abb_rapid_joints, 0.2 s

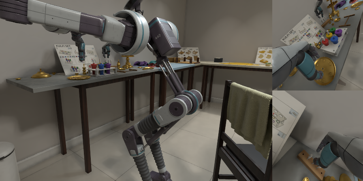R joints 141 55 -109 84 80 -55 34, 906 -394 966, 0 0 -100, 100 0 0, 14, tips 21 34 153, 23 82 154, 8 55 92. L joints 148 68 -106 137 79 -57 38, 565 163 976, 0 0 -100, -80 60 0, 57, tips 21 -19 153, 34 -97 154, 9 -97 155. Torso joints 325. Base. Camera -550 932 1047, 60 -77 -24, -79 -61 0
T_ROB_R: MoveAbsJ [141.3,55.1,-108.8,84.3,80.2,-54.6,34.3], vmax, fine, tool0;
T_ROB_R: g_MoveTo 13.8;
T_ROB_R: Set_thumb [21.1,34.2,152.8];
T_ROB_R: Set_index [23.3,82.1,154.5];
T_ROB_R: Set_middle [8.3,54.8,92.3];
T_ROB_L: MoveAbsJ [148.3,68.4,-106.1,137.5,79.1,-57.3,37.8], vmax, fine, tool0;
T_ROB_L: g_MoveTo 57.0;
T_ROB_L: Set_thumb [21.0,-19.4,153.0];
T_ROB_L: Set_index [33.5,-97.1,154.3];
T_ROB_L: Set_middle [8.5,-96.5,154.5];
Set_torso [325.0];
Set_base [0.0,0.0,0.0];

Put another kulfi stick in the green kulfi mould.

T_ROB_R: MoveAbsJ [139.4,54.5,-109.1,84.6,78.2,-52.8,36.4], vmax, fine, tool0;
T_ROB_R: g_MoveTo 14.0;
T_ROB_R: Set_thumb [21.2,33.9,152.8];
T_ROB_R: Set_index [23.2,81.8,154.4];
T_ROB_R: Set_middle [8.4,54.9,92.3];
T_ROB_L: MoveAbsJ [148.3,68.4,-106.1,137.5,79.1,-57.3,37.9], vmax, fine, tool0;
T_ROB_L: Set_thumb [20.9,-19.5,153.0];
T_ROB_L: Set_index [33.3,-97.7,154.3];
Set_base [0.0,0.1,0.0];
